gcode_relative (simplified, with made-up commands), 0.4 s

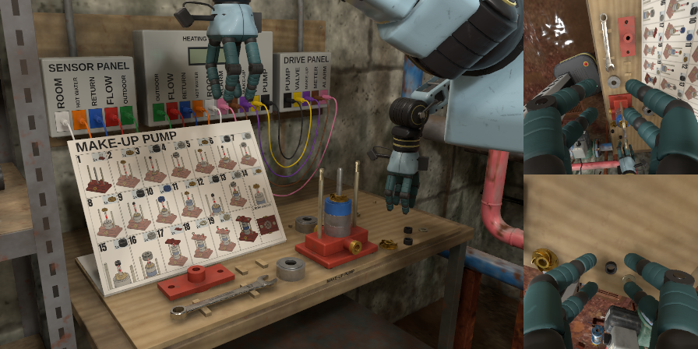R 326 -261 81, 0 0 -100, 15 -99 0, 28, tips 19 -23 131, 19 22 131, -19 23 131, -19 -23 131. L 423 212 382, 0 0 -100, 93 -37 0, 29, tips 19 23 131, 19 -23 131, -19 -23 131, -19 23 131. Base. Camera -110 757 464, 63 -73 -28, -76 -65 0

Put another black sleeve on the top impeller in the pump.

T1 G91 G1 X-0.6 Y0.1 Z-5.6 A0.0 B0.0 C0.0 S28.2
T2 G91 G1 X0.0 Y0.0 Z0.0 A0.0 B0.0 C0.0 S29.4
